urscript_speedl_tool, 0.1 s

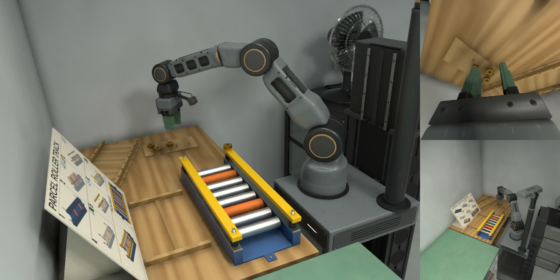R -172 476 1205, 1 100 0, -35 0 -94, 37. Base. Camera 616, -3 42 91, 100 8 0

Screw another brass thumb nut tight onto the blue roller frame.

speedl(in_tool([-0.149, -0.072, 0.070, -0.07, -0.03, -1.62]), a=5)
rq_move(155)
set_base([0.000, 0.000, 0.00])
